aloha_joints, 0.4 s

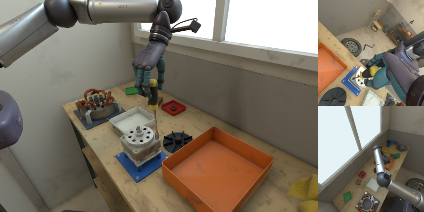R joints -10 69 -76 62 31 104 114, 506 -250 1124, 1 0 -100, -97 -23 0, 45, tips 15 17 125, 24 76 125, 6 76 125, -10 41 62, -22 40 56. Torso joints 801. Base. Camera 221 -652 1360, 51 69 -51, 78 -62 -5
[-0.173, 1.198, -1.325, 1.089, 0.548, 1.818, 1.983, 0.47, 0.015, 0.017, 0.125, 0.024, 0.076, 0.125, 0.006, 0.076, 0.125, -0.010, 0.041, 0.062, -0.022, 0.040, 0.056, 0.801, 0.000, 0.000, 0.000]

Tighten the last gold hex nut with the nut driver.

[-0.245, 1.160, -1.337, 1.190, 0.518, 1.674, 1.806, 0.47, 0.015, 0.017, 0.125, 0.024, 0.077, 0.125, 0.006, 0.076, 0.125, -0.010, 0.041, 0.065, -0.022, 0.041, 0.057, 0.800, 0.000, 0.000, 0.000]
